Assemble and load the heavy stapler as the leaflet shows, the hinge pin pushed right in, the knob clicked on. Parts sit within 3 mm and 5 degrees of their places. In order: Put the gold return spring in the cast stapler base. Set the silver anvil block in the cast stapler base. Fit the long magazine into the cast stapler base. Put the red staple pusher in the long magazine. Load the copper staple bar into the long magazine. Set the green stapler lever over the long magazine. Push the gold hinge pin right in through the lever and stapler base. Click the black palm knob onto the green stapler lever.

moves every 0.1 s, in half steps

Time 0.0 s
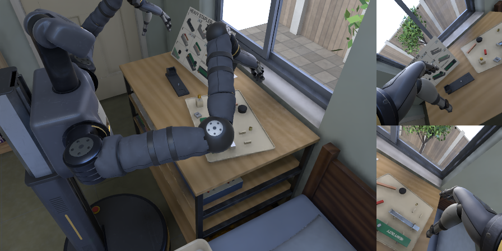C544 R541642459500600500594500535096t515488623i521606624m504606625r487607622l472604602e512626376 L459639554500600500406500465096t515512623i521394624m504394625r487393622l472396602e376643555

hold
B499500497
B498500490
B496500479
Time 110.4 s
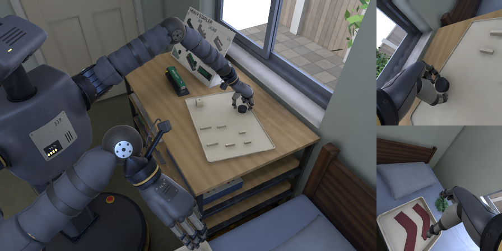C544 R490642328500600500584500446096t515488623i521606624m504606625r487607622l472604602e407626301 L556713506500600500403500524032t515486624i515422626m507456574r490460566l479460559e481610491

Lt500496500i500505500
Lt500496500i500505500
Lt500496500i500505500
Lt500496500i500505500
Lt500499500i500502500
Lt500487498i501514497m500500499r500500499l500500499
Lt502473493i503526491m500500497r500500497l500500497
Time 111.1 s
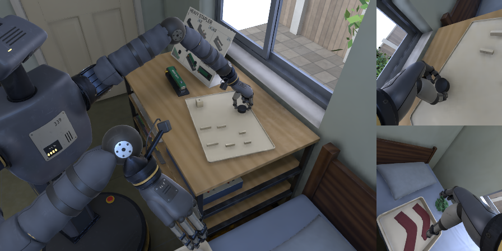C544 R490642328500600500584500446096t515488623i521606624m504606625r487607622l472604602e407626301 L556713506500600500403500524025t515482625i515428626m507456574r490460566l479460559e481610491

Lt503464489i505534487
Lm500500497r500500497
Lt503464488i506534487m500500497r500500497l501500498
Lm500500497l501499498
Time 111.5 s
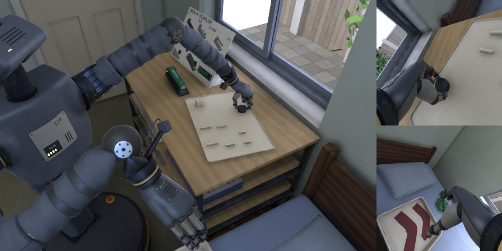C544 R490642328500600500584500446096t515488623i521606624m504606625r487607622l472604602e407626301 L556713506500600500403500524022t515480624i514430625m507456570r490460562l479460556e481610491

Lm500500497r500500497l500499498
Lm500500497r500500497l500500498
hold
Lt504465488m500500497r500499498l500499498
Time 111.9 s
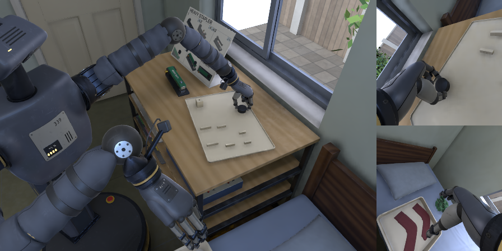C544 R490642328500600500584500446096t515488623i521606624m504606625r487607622l472604602e407626301 L556713506500600500403500524022t514480624i517429625m507456565r491460558l479460553e481610491

L500502500
hold
Lt505465488m500499498r499499499l500499499
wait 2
L500496500r500499499l500500499
L498488499
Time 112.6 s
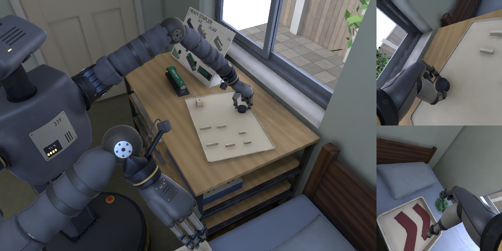C544 R490642328500600500584500446096t515488623i521606624m504606625r487607622l472604602e407626301 L556713506500600500403500524022t515480624i517429625m507455563r490459557l478458551e481610491

L497474501
L491462505e493470488
L476450513e483458494
L458444524e469448505
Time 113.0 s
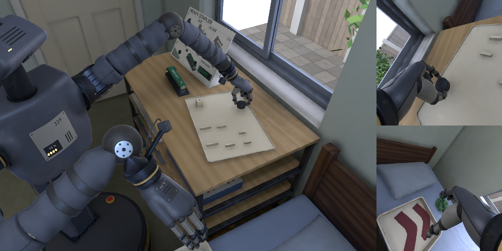C544 R490642328500600500584500446096t515488623i521606624m504606625r487607622l472604602e407626301 L555707507500600500403500524022t515480624i517429625m507455563r490458556l478458551e479604490

L435446536e454442518
L418450548e444442525
L408462554e442450530
L403474556e444460531
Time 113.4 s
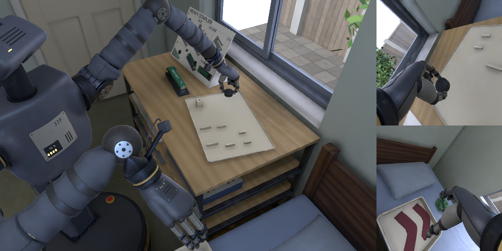C544 R490642328500600500584500446096t515488623i521606624m504606625r487607622l472604602e407626301 L537695517501600500403501523022t515480624i517429625m507455562r490458556l478458551e467591496

L400488559499500502500t506465488r500499499e445470532
L397496560e447478533
L396498562e451484530
L396498562e454488527
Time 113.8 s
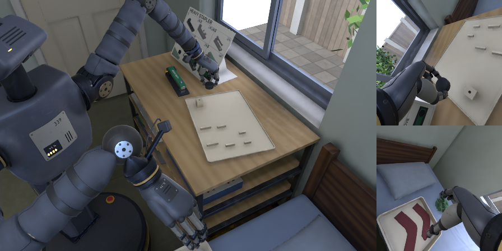C544 R490642328500600500584500446096t515488623i521606624m504606625r487607622l472604602e407626301 L515693530501600500403501523023t517480624i517429625m507455562r490457556l478458551e455586503

L396498562e459490523
L399496561e464494521
L406498555e468498521
L415502549e473502520
